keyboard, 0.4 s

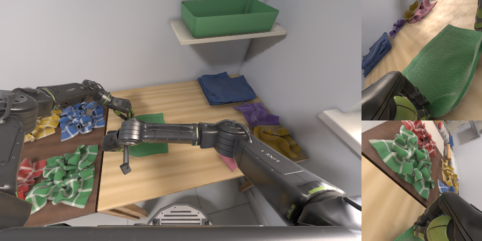R -252 543 272, -2 95 31, -100 -1 -4, 0, tips 15 40 126, 20 51 126, 3 52 126, -13 47 122, -28 49 109. L -276 580 462, 2 100 5, -100 2 -3, 0, tips 15 -36 125, 21 -51 126, 4 -50 125, -12 -47 122, -28 -49 109. Base. Head 0 52. Camera 1393, 0 79 61, 100 0 0

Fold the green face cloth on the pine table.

R> d12 r37 L> d9 r35 j1
